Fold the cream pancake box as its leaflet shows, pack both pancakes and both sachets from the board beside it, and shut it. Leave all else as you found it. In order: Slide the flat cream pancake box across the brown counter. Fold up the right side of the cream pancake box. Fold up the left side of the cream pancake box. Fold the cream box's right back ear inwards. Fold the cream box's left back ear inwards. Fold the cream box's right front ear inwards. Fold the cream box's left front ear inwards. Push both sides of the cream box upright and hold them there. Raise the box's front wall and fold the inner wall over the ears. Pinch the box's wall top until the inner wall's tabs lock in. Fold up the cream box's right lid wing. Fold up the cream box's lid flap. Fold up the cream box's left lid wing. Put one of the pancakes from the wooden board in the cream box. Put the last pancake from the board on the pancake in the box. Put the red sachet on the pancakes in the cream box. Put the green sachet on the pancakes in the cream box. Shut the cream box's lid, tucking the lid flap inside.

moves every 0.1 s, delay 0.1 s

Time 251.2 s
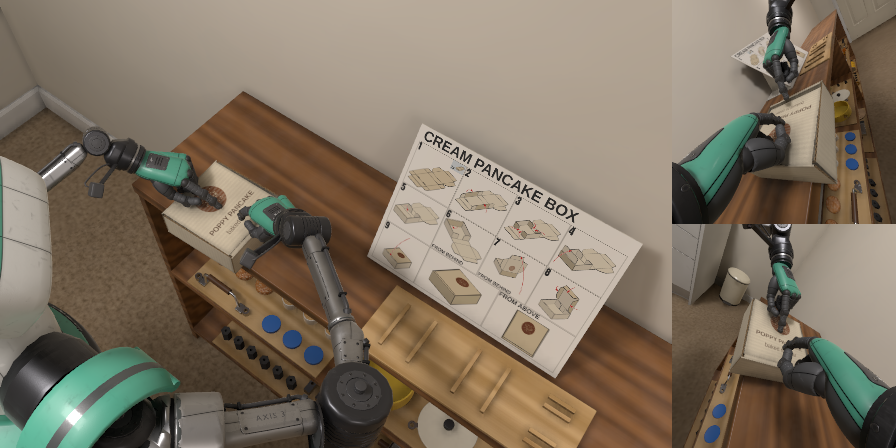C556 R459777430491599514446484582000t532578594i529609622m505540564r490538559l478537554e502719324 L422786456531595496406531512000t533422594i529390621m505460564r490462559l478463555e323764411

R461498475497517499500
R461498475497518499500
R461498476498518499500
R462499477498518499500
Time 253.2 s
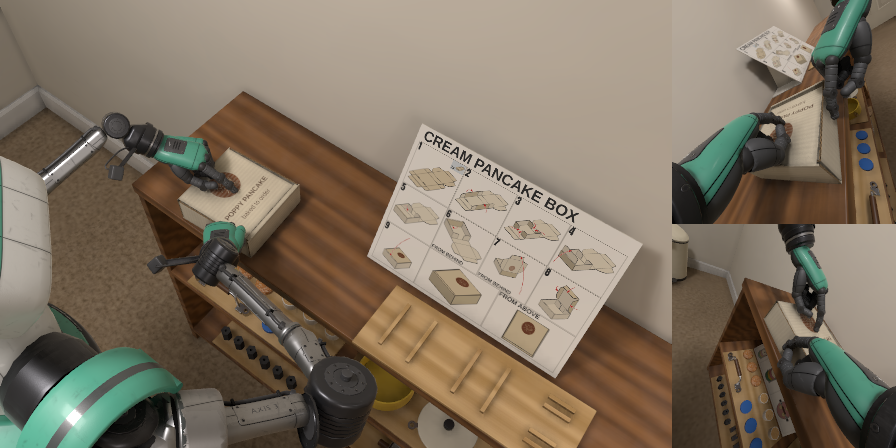C556 R440790427499600509489491599000t532578594i529609621m505540564r490538559l478537554e496730332 L430786467531595496406531512000t533422594i529390622m505460564r490462559l478463555e334762420

R498498498e501496501
R494496490i499502499
R494490484i499500500 Li500500499
R497484480i500499500 L500500500
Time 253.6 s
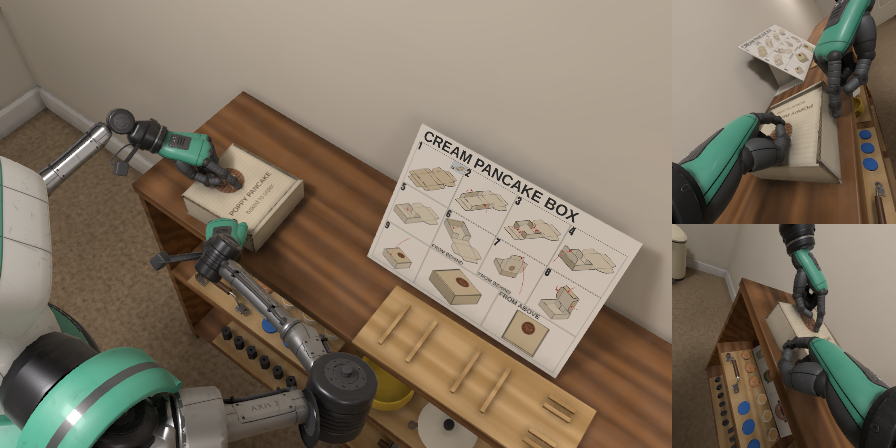C556 R440789426499600509489491599000t532578594i529611621m505540564r490538559l478537554e497729332 L431786468531595496406531512000t533422594i529390622m505460564r490462559l478463555e335761420

R507476479
R515469478499501500500 L500498500i500500501
R518466478 L500494500i500500501
R518465479 L500488500
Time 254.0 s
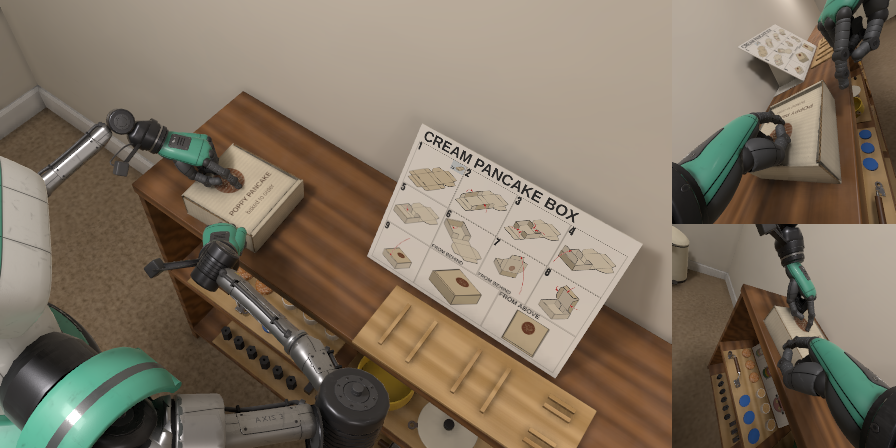C556 R442779417499600509490491599000t532578594i529610621m505540564r490538559l478537554e501724324 L431786468531595496406531512000t533422594i529390621m505460564r490462559l478463555e335762420

R518465479 L499481500
R517467480500501500500 L496476502
R511479487 L483474506500498501500
L469475511500495502500
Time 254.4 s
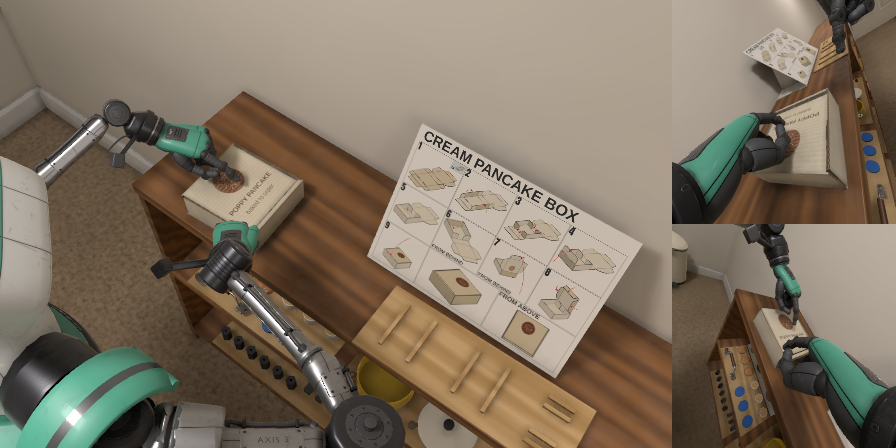C556 R449764408499600510491490599000t532578594i529610621m505540564r490538559l478537554e504716311 L431778469531595496406531512000t533422594i529390621m505460564r490462559l478463555e334760422

L460480515500493503500
L456483516500493504500e476493499
Re501496501 L455485516499493504500
L455485516499493504500
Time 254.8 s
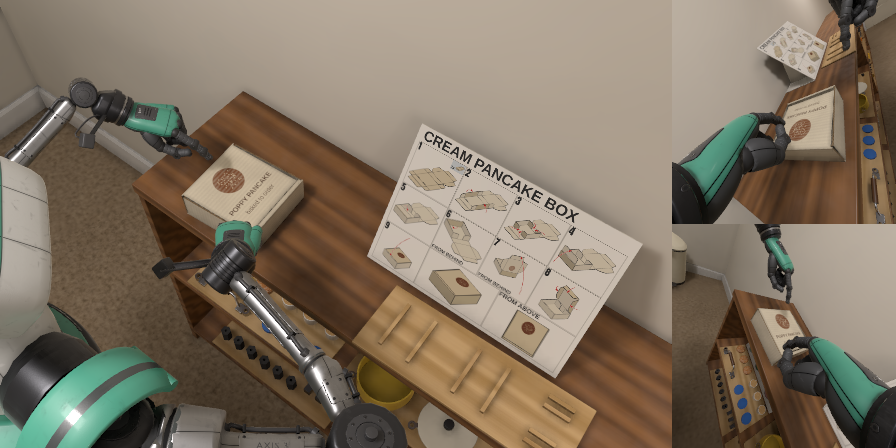C556 R450763407499600509491491599000t532578594i529610621m505540564r490538559l478537554e504714310 L412768476526596500404526502000t533422594i529390621m505460564r490462559l478463555e322756423

L454485517500493504500
L457485516500493504500
L474491510
L491497503
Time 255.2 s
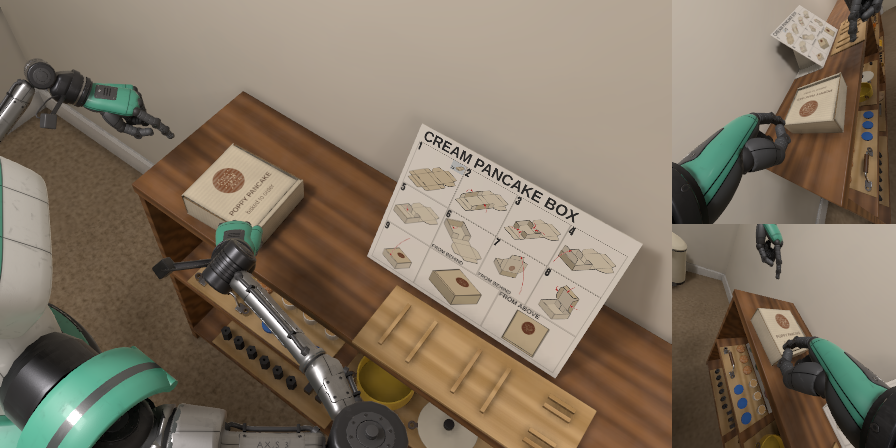C556 R450763407499600509491491599000t532578594i529610621m505540564r490538559l478537554e504714310 L394762483521598502403521492000t533422594i529390621m505460564r490462559l478463555e313752422

hold
hold
hold
hold
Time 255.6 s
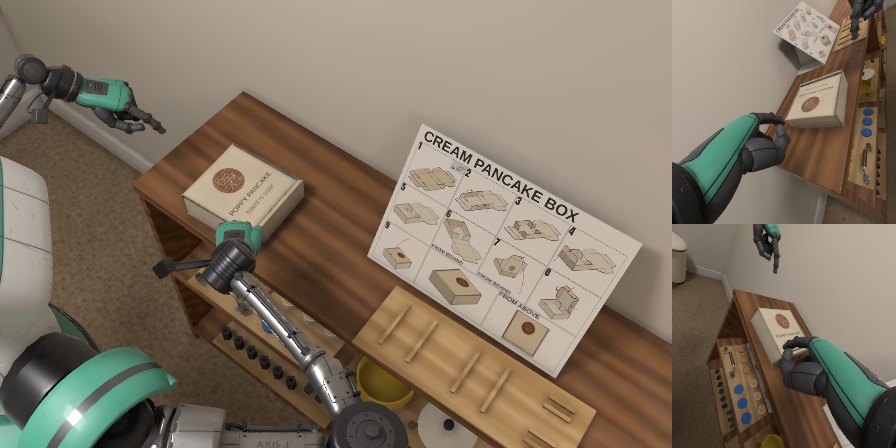C556 R450763407499600509491491599000t532578594i529610621m505540564r490538559l478537554e504714310 L393762483521598502403521492000t533422594i529390621m505460564r490462559l478463555e313752422

hold
hold
hold
hold
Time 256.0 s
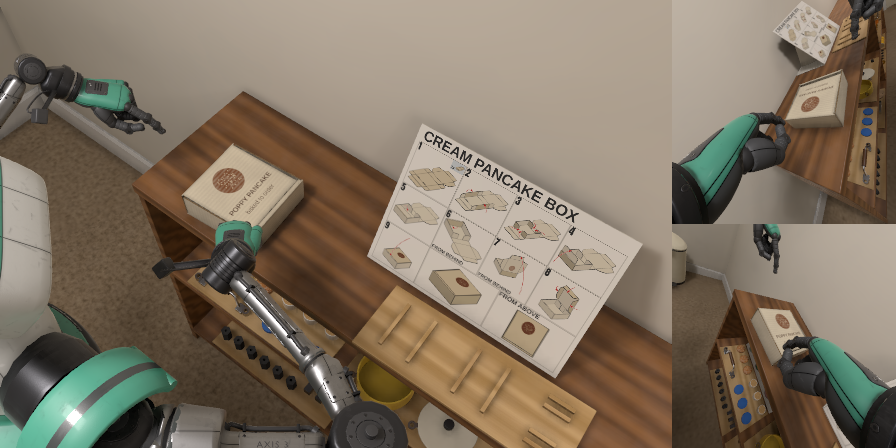C556 R450763407499600509491491599000t532578594i529610621m505540564r490538559l478537554e504714310 L393762483521598502403521492000t533422594i529390621m505460564r490462559l478463555e313752422

hold
hold
hold
hold
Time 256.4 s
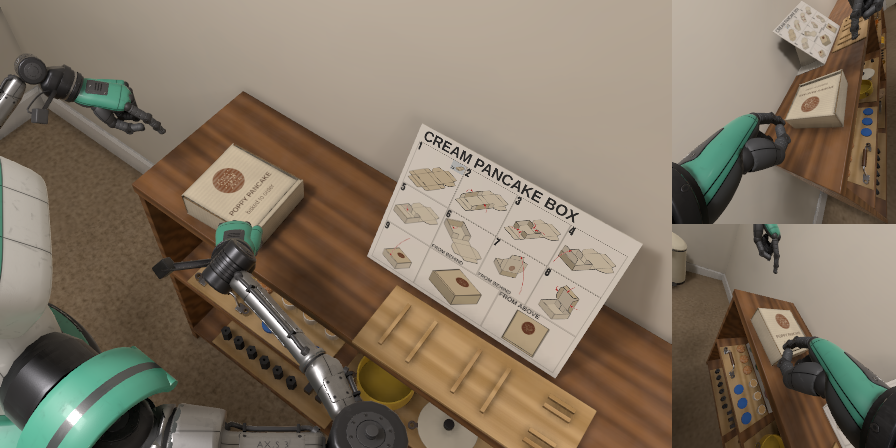C556 R450763407499600509491491599000t532578594i529610621m505540564r490538559l478537554e504714310 L393762483521598502403521492000t533422594i529390621m505460564r490462559l478463555e313752422

done
